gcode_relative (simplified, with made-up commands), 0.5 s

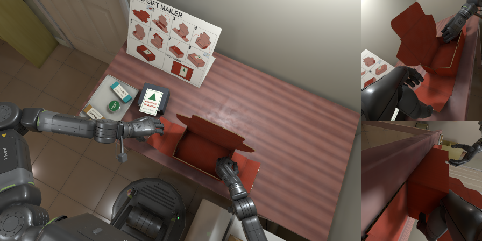R 471 -245 927, 88 0 -47, 1 100 0, 0, tips 15 36 105, 19 51 107, 7 45 63, -10 43 56, -22 41 51. L 400 86 997, 6 -14 -99, -73 66 -14, 62, tips 15 -8 124, 21 -85 125, 4 -85 125, -12 -85 122, -28 -85 109. Base. Camera 273 -99 1870, 26 12 -96, 44 -90 1

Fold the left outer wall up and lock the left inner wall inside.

T1 G91 G1 X0.0 Y0.0 Z0.0 A0.0 B0.0 C0.0 S0.5
T2 G91 G1 X-11.2 Y33.9 Z-18.6 A-3.0 B9.3 C17.5 S54.0
T2 M100 (thumb) 0.0 -3.7 0.0
T2 M100 (index) -0.1 0.4 -0.1
T2 M100 (middle) 0.0 4.2 0.1
